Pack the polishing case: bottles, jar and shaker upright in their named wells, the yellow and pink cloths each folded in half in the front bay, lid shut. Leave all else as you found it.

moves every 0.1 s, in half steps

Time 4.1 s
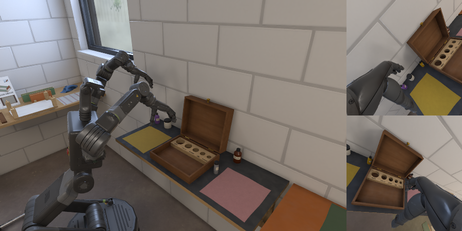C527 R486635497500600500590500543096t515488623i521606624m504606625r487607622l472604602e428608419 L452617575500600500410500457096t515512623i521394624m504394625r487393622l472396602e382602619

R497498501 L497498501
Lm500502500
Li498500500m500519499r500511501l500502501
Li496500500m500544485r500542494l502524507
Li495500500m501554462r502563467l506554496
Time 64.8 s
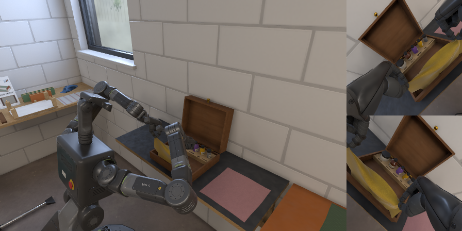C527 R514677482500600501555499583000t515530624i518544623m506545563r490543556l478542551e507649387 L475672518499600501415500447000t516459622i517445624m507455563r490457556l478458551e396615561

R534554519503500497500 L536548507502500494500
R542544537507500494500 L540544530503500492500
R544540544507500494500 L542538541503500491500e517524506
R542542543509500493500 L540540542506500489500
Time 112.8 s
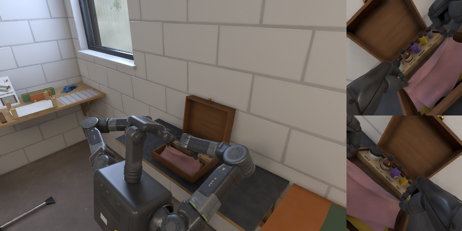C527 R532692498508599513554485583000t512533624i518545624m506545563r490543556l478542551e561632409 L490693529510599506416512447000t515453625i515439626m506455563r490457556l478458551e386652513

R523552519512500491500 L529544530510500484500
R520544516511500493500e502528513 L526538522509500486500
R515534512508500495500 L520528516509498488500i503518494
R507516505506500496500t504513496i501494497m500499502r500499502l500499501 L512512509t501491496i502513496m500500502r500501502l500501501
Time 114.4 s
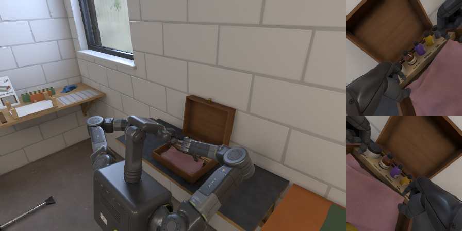C527 R534696501509599513554484583014t515527624i515567626m506543574r490540566l479539559e562634410 L498696537514599509417516446013t515473624i515434626m506457575r490460566l479461559e392649515

R499424497477500515500e482462496 L503424499485500522500
R501434498483500513500 L503436497489502519500
R499458497488500509500 L501458496493502512500
R499482497494500504500
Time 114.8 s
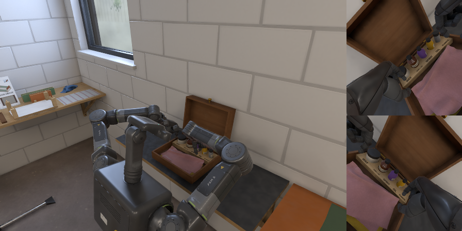C527 R534684500501600501555499584014t515527624i515567626m506543574r490540566l479539559e559628409 L497684536501600501416501446012t515473624i515434626m506457575r490460566l479461559e398641516

L501492498
hold
hold
hold
hold
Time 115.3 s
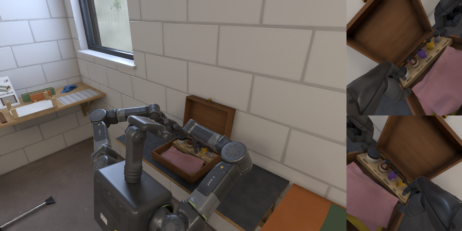C527 R534683500500600500555500584014t515527624i515567626m506543574r490540566l479539559e559628409 L498683537500600500416500446012t515473624i515434626m506457575r490460566l479461559e398641516

hold
R504498495 L502498494
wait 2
R499498496
hold
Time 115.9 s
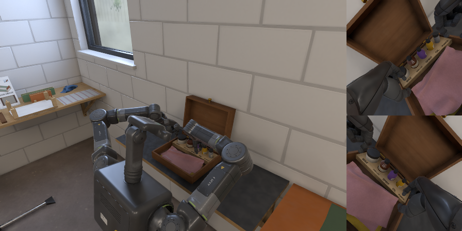C527 R534683500500600500555500584014t515527624i515567626m506543574r490540566l479539559e559628409 L498683536500600500416500446012t515473624i515434626m506457575r490460566l479461559e398641516

hold
R498500495502494501500t500496501i500504500 L498500493498504499500t500504500i500496500
R492502493506488502500t500495501i500506500 L496502488498510495500t500506500i500494500
R487508489509478503500t500495500 L490506479497520490500
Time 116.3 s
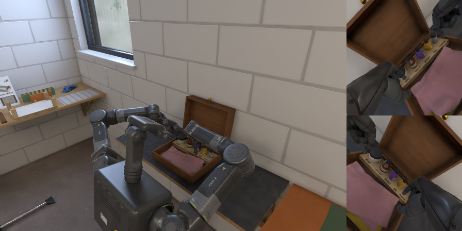C527 R533684499499600502550498586020t515523625i515571626m506544574r490540566l479539559e561629408 L498684535502600499413502450019t515477624i515429626m506457575r490460566l479461559e397642516

R482512485513470505500 L487510472496530488500
R479516482513466505500 L486514469494536487500
R477516481515464506500 L486516467495536485500
R476516483515464506500 L486516469495536485500
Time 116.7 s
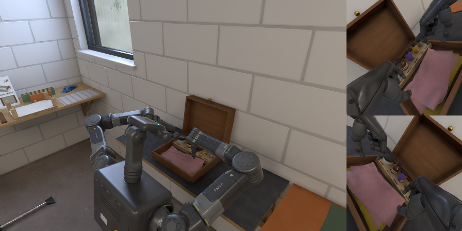C527 R529687497495599511529491595022t515521624i515573626m506544574r490540566l479539559e567634402 L495687529511599494405509471021t515479624i515428626m506457575r490460566l479461559e390648515

R476514483515464506500e531530469 L486516469495536485500
R476514483514464507500e528530470 L486514469493538485500
R479516482514464507500e528536470 L486516469493536485500
R481520482514462507500e527544474 L486516469495536485500
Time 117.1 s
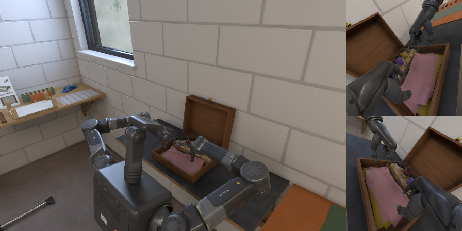C527 R524691494487597518505482598022t515521624i515573626m506544574r490540566l479539559e573640396 L492691523519597486402518495021t515479624i515428626m506457575r490460566l479461559e385654513

R480516484517464506500e522538476 L487516472495536485500
R483518487515468506500 L488518474495534485500
R485522488511472504500 L490520479496528488500
R487534489 L492532482498518493500
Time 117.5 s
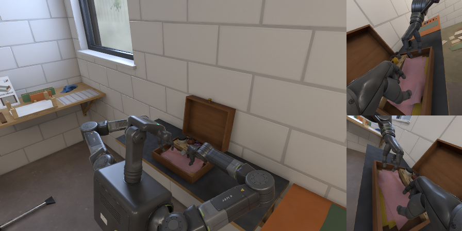C527 R520695492479595524484473595022t515521624i515573626m506544574r490540566l479539559e577647392 L490695518524595479405527516021t515479624i515428626m506457575r490460566l479461559e383657512

R490544488503494503500 L491544484
R491546490 L492546486
R495540492500500500500 L495538492
R498528495 L498526495
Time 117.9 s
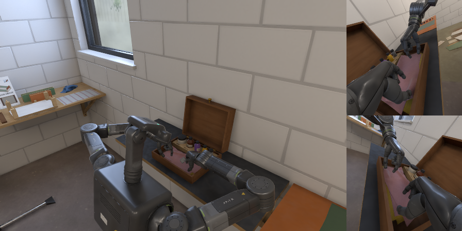C527 R519704491478595524484472595022t515521624i515573626m506544574r490540566l479539559e578654392 L489704517523595478405527517021t515479624i515428626m506457575r490460566l479461559e382659511

R499520497 L499520497
R499510497
hold
hold
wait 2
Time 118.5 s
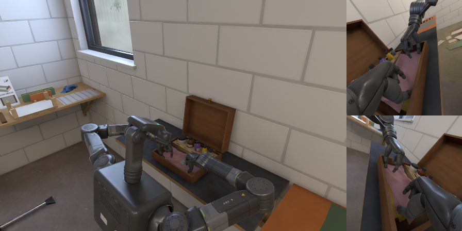C527 R519706491479595524484473595021t515522624i515573626m506544574r490540566l479539559e578656392 L489706517523595478405527517021t515478624i515428626m506457575r490460566l479461559e382660511

R501502498
hold
Rt500499501
Lt500501501
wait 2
R501502498t500498500 L498500499
R501502496 L497500501
R505500493 L495500502
